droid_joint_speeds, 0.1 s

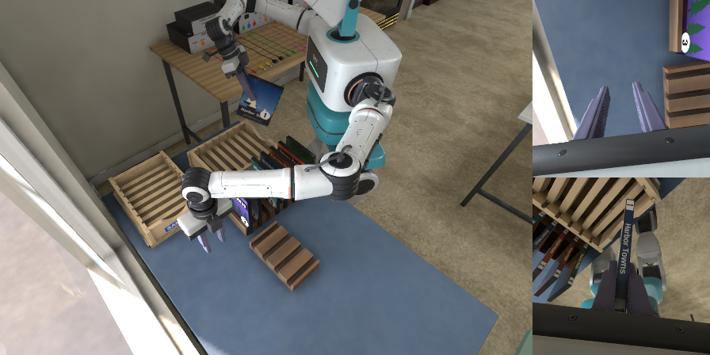R joints 105 34 -94 102 -52 92 91, 342 -88 1026, -39 16 -91, -38 -92 0, 14. L joints 99 55 -104 69 -83 86 -46, 537 440 928, 0 0 -100, -85 -52 0, 38. Torso joints 354. Base. Camera 460 867 1693, -11 -63 -77, -98 18 -1

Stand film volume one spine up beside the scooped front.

[0.15, -0.16, -0.04, 0.09, -0.17, 0.09, -0.44, 0.92, 0.01, 0.00, 0.00, 0.00, 0.00, 0.01, 0.00, 0.70, -0.006, 0.000, 0.000, 0.00]
